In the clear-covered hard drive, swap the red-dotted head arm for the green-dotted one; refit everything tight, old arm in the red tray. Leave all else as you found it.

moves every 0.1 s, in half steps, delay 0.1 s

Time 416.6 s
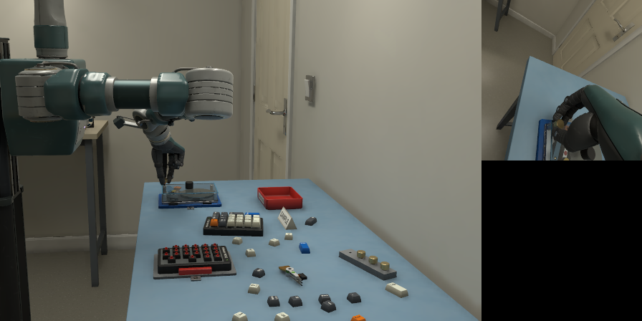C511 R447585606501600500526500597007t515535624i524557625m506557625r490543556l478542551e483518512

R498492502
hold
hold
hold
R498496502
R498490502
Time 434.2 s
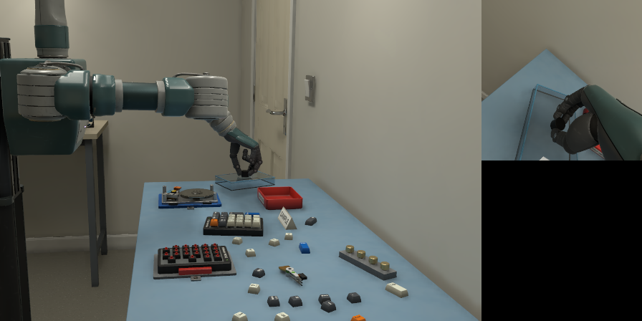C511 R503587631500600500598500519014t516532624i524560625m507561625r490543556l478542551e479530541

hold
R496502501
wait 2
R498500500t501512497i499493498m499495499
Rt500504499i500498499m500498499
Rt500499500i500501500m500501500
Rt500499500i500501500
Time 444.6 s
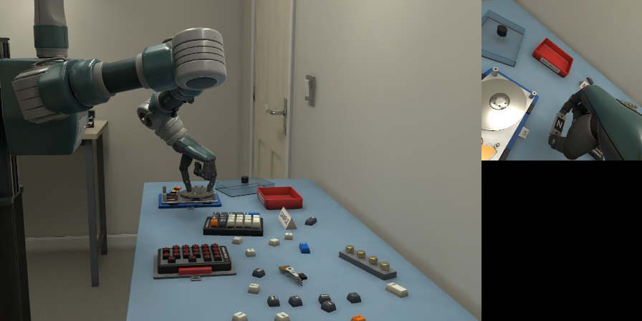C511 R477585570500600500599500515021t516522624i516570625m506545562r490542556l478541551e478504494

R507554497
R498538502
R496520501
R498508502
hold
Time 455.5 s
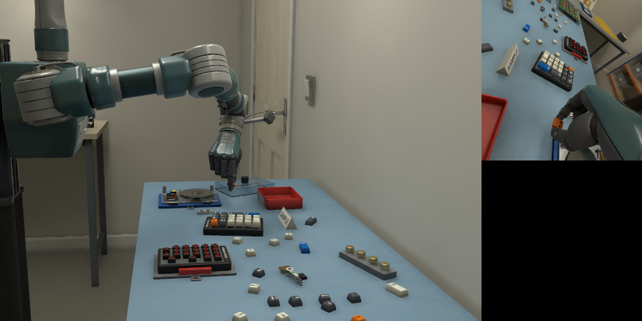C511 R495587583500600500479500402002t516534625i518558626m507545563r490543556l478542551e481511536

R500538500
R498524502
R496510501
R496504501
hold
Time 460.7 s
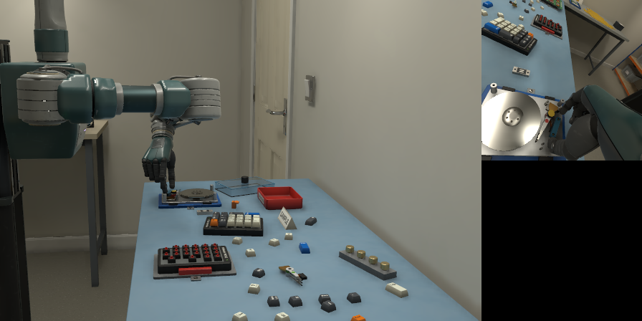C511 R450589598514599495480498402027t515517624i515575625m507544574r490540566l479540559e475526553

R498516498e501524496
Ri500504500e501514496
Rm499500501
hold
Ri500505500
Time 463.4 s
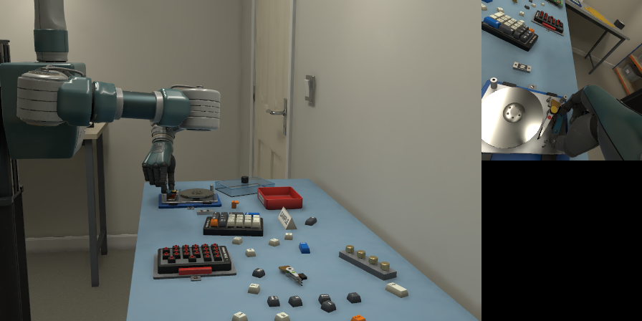C511 R450592599514599496479499402018t515525625i516571625m506544572r490540564l479540558e475531553

Rm500500497r500500497l501501498
Rm500500497l501501498
Rm500500497r500500497l501501498
hold
R499502496m500500497r500501497l500500498
R499500496
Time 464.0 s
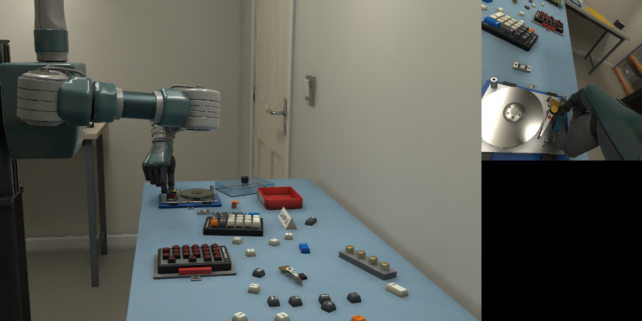C511 R450592599514599496480499402017t515526624i516571625m507544567r490540559l479541554e475531553

Rm500500497l500500498
hold
R499498496m500501498r499501499l500501498
R499494496
R499492496
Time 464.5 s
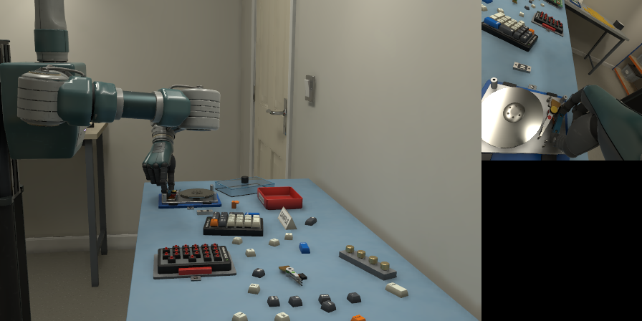C511 R450592599514599496480498402017t515525624i516571625m507544563r490541557l479541551e475531553

R497492495m500501500r500501499
R497490495
R499488496e502486500
R499488496
R499488496
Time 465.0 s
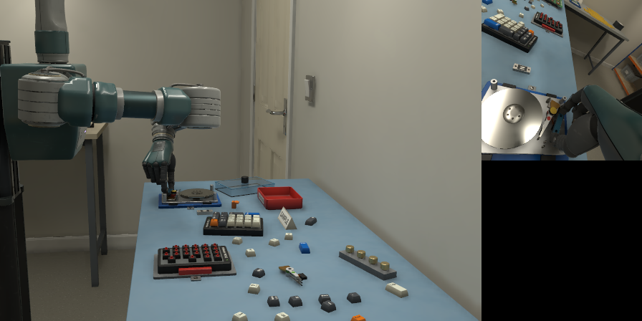C511 R450591598514599496480498402018t515525624i516571625m506545563r490542556l478542551e475530553

R499486496
R497486495
R498488498
R498492500502500498500t505534486i504467487m500500499r500501499
Rt504527491i503474492m500500498l500501499
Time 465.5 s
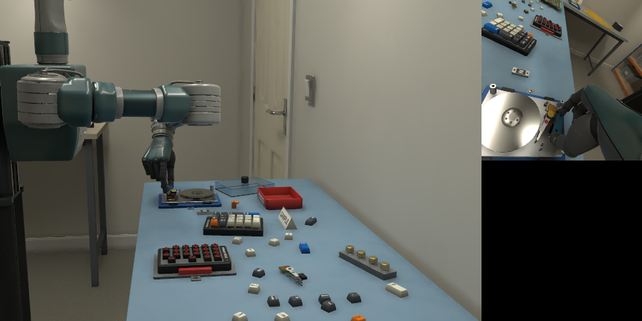C511 R450588598514599495480498402018t515526624i516572625m506545563r490542556l478542551e476528553

R498498500t503520495i500481495
Rm500500499
Rm500500501
R498496498
R502478492500498500500e504478491
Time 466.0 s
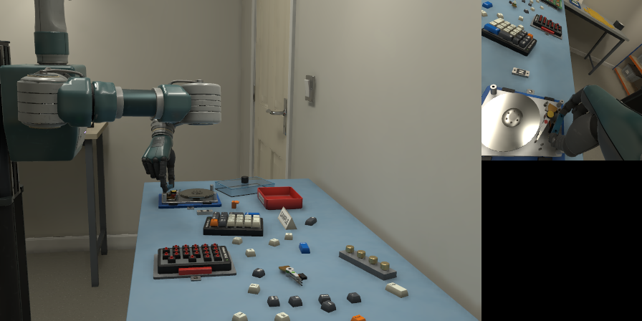C511 R450587598514599496480499402019t516524625i514572625m506545562r490543555l478543550e476527552

R505460478502494500500e511460478
R516468444502486500500t502521494l500499501e521464447
R525486409500478502500e528474416
R533494393500474502500t501523493i503479495r500500501e525448403
R531498390500474502500t501527491i504475493e512418404
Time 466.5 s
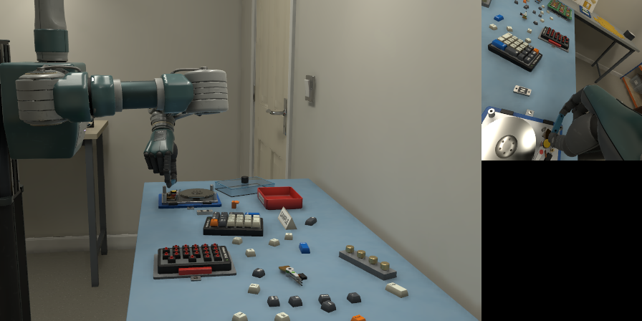C511 R455582584514599499492500400019t517525625i514572625m506545562r490543555l478542551e480520541

R531496394500476502500t501531489i505471490e499400408
R528504398499476504500t502534487i506467488e488410414
R525524413499476504500t503538484i507463485e491454427
R520546435498478502500t504541482i506460482
R511558466498488502500
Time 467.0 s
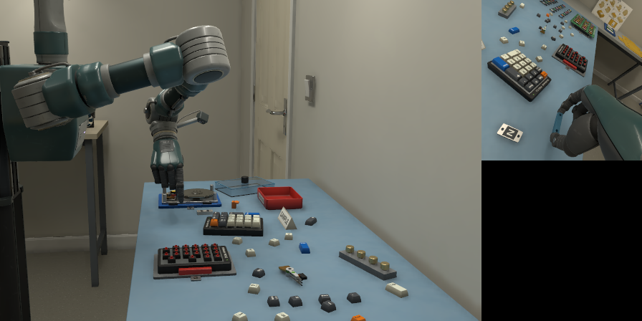C511 R463585557512599503516501401018t514526624i517572626m506545562r490543556l478542551e480500517

R502556492
R497540503t505538484i506463485
R495522503t505534486i506466487r499500499
R498508502t504527491i504474492m500500499r499501499l500501499
Rt503519494i504481495
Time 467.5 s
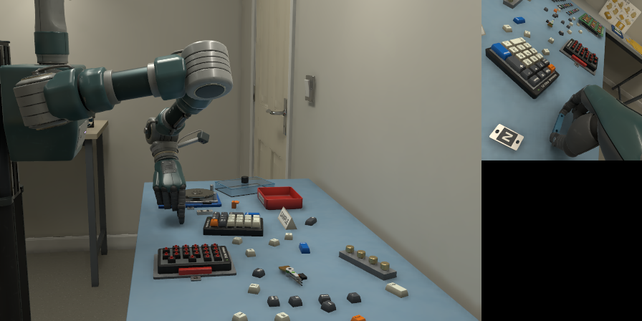C511 R464595555511599502519500402018t515526624i514572625m506545562r490543556l478542551e482507516

Rt502524492i504477493
Rt503528490i504472491m500500501l501500500
R500500502t503532488i504468488r500499500l501499501
R498500502i505468489
hold
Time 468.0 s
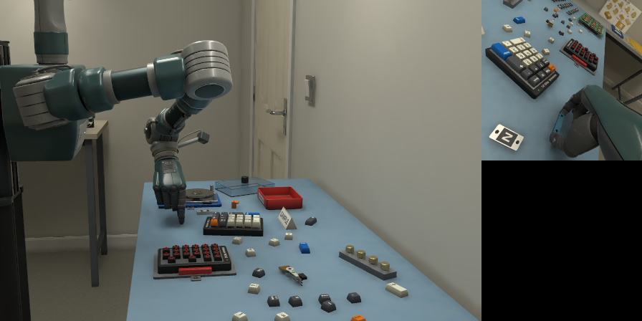C511 R464595554511599502519500402018t515526624i514572625m506545562r489543555l478542550e482507516

hold
hold
hold
Rt508531489i498468488
hold
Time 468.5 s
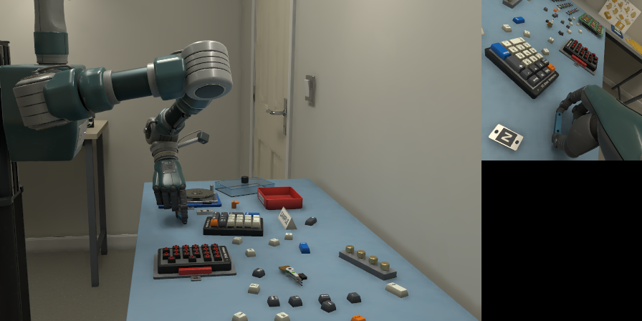C511 R464595554511599502519500402017t512526624i520572626m506545562r490543556l478542551e482507516

Rt510530490
Rt503515496i504485497
Rt495501499i504499500
Rt494500499i504501500
Rt495499499i502502500
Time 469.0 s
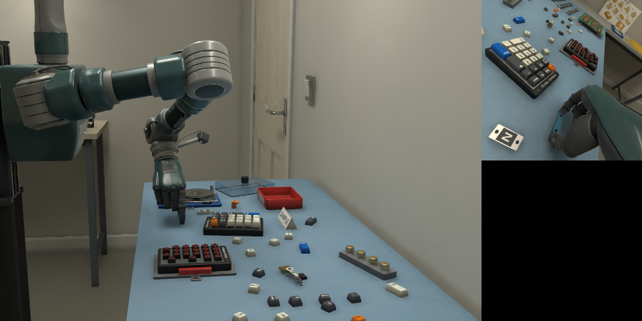C511 R464595554511599502519500402020t513524624i517574626m506545562r490543556l478542551e482507516

Rt498499500i502502500
Rt499498500i501503500
Rt501493500i500505500m500499505r500499502l500499501
Rt502492500i498505500m500499506r500498506l501498505
R498498502t503492501i497501500m500500506r500499505l501499504
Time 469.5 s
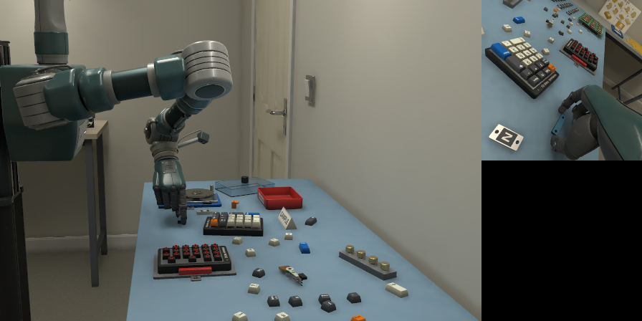C511 R464596554511599502519500402026t512520624i519578625m506545565r490542557l478541551e482507516

R498496502t503496501m500500506r501497505l501498504
R500482500t502502500i498499500m500499506r500499506l501499505
R500462500t502513499i500491499m500499503r500499504l501499503
R498446502t500502500i499498500m500499503r500501503l500500503
R496438501t500508499i500491499m499500500r500501500l500501500e486450487
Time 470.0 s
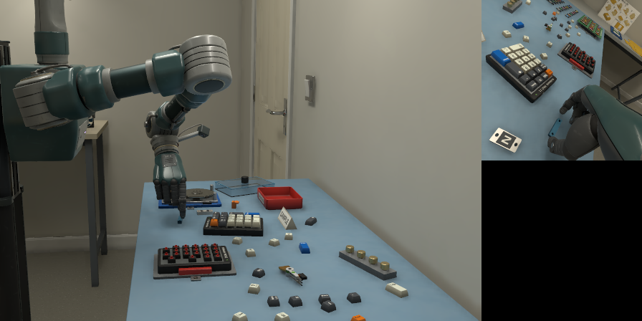C511 R464588554511599503519500402021t516522624i516573625m506543573r490540565l479539558e481502514

R498452502t499495500i499503500m500500501r500500501l500500501e485452493
R497478503
hold
hold
hold
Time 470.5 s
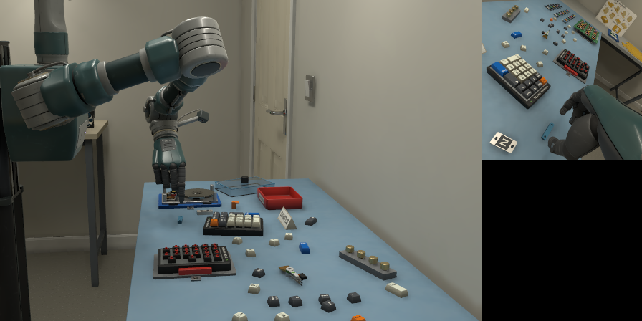C511 R464582554511599502519500402027t515518624i515576625m506543574r490540566l479539559e479496513

Rt500498501i500502501
Rt500492502i500510502
Rt500482501i500520501
Rt500475499i500524498
Rt501478497i501519496
Ri501511497
hold
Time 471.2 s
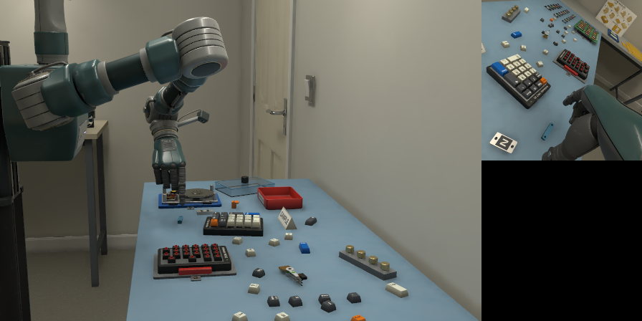C511 R464582554511599502519500402067t515491624i515603624m506543574r490540566l479539559e479496513

hold
hold
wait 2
R494496519500490500500t499511502i499488502
R489494543500480502500t499516501i499483500
R481494570497470505500t500516497i500483496
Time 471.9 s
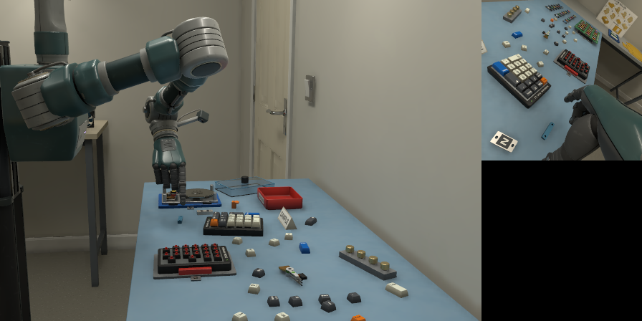C511 R464582557511599503524500403064t515493624i515600625m506543574r490540566l479539559e479496517

R477498591496462507500t500512492i500487489
R472500604496456507500t501512485i501488484
R471502606496452507500t501510486i501489488e491524590
R473504600494454507500t501511490i501490493e499556573
R478508585494460507500t501512495i501491498e505582554
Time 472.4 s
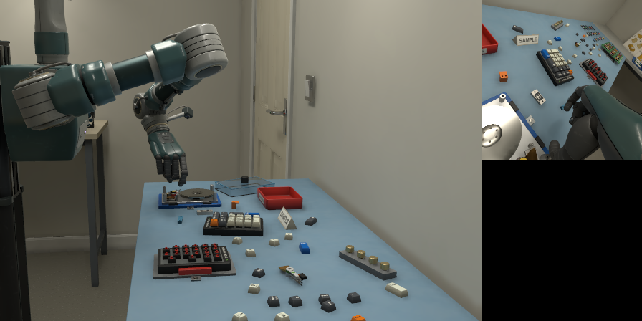C511 R457581580504600502555500416032t516514611i516577609m506543574r490540566l479539559e477499537

R486520554497474503500i501494499e507580532
R493528525500488500500t501505499i501495500e505564513
R494522507t500501500i500499500e504538501
Rt500500499i501495498m500500499r500500499l500500499
Rt500498500i500498500m500500501r500501500l501500500
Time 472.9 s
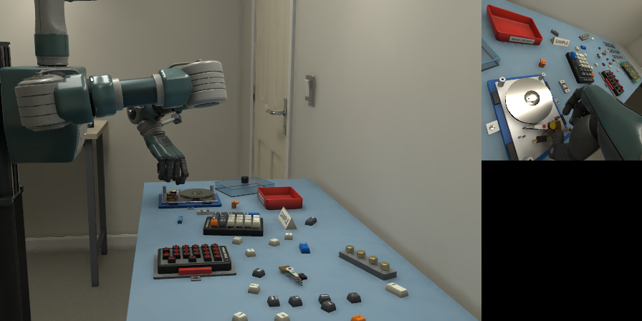C511 R454586593500600500571500429016t517525606i517568608m506543574r490540566l479539559e478516545

Rt500503500r500500501
Rt501508498i501494498m500500499r500500499l500501499
Rt500501500i500500501m499500500r500499500l500500501
R500510500t500502499i500497499l500500501e503514495
R502526500t500498501i499504501m500500501r500500501e506542493
